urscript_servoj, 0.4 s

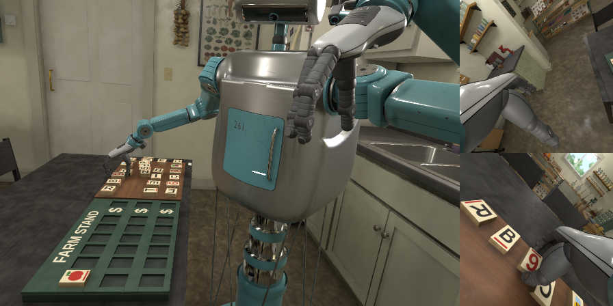R joints -48 44 40 95 55 -34 11, 226 -638 780, 0 0 -100, 85 -53 0, 49, tips 15 15 124, 21 79 126, 4 78 125. L joints 68 73 -18 131 83 -106 46, 387 339 1183, 0 0 -100, -100 0 0, 96, tips 15 12 123, 21 -106 124, 4 -106 125. Torso joints 319. Base. Camera 709 509 1234, -68 -69 -27, -73 68 9
servoj([-0.8398, 0.7634, 0.6945, 1.6543, 0.9564, -0.5870, 0.1913]) # right
rq_move(125) # right
set_thumb([0.015, 0.015, 0.124]) # right
set_index([0.021, 0.079, 0.126]) # right
set_middle([0.004, 0.078, 0.125]) # right
servoj([1.1872, 1.2758, -0.3091, 2.2777, 1.4477, -1.8433, 0.7970]) # left
rq_move(0) # left
set_thumb([0.015, 0.012, 0.123]) # left
set_index([0.021, -0.106, 0.124]) # left
set_middle([0.004, -0.106, 0.125]) # left
set_torso([0.319])
set_base([0.000, 0.000, 0.0000])

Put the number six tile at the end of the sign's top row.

servoj([-0.9074, 0.7640, 0.8008, 1.7371, 1.1307, -0.6514, -0.0286]) # right
rq_move(175) # right
set_thumb([0.017, 0.038, 0.120]) # right
set_index([0.020, 0.063, 0.122]) # right
set_middle([0.004, 0.070, 0.123]) # right
servoj([1.1839, 1.2777, -0.3086, 2.2785, 1.4474, -1.8405, 0.7969]) # left
set_base([0.000, 0.000, -0.0001])
